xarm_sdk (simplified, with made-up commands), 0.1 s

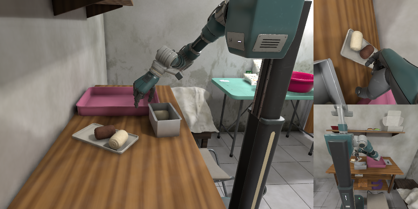R 438 -79 147, 11 -35 -93, 79 60 -13, 39, tips 15 9 124, 15 83 125, 6 43 74, -10 41 66, -21 40 59. Base. Camera 474 762 476, -11 -92 -37, -99 10 3
arm.set_servo_cartesian([437.6, -78.9, 146.6, -172.0, 20.2, 130.0])
arm.set_gripper_position(347)
arm.move_thumb(14.7, 9.3, 124.1)
arm.move_index(15.3, 83.4, 125.2)
arm.move_middle(6.2, 43.5, 73.9)
arm.move_ring(-9.9, 40.6, 66.0)
arm.move_little(-21.2, 39.6, 59.1)
base.move(0.0, 0.0, 0.0)

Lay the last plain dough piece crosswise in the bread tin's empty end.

arm.set_servo_cartesian([452.6, -62.5, 145.1, -173.4, 20.7, 120.0])
arm.move_thumb(14.7, 9.2, 124.0)
arm.move_index(15.3, 83.2, 125.2)
arm.move_middle(6.3, 43.6, 73.7)
arm.move_ring(-10.0, 40.6, 65.5)
arm.move_little(-21.0, 39.6, 59.1)
base.move(-0.1, 0.1, 0.0)
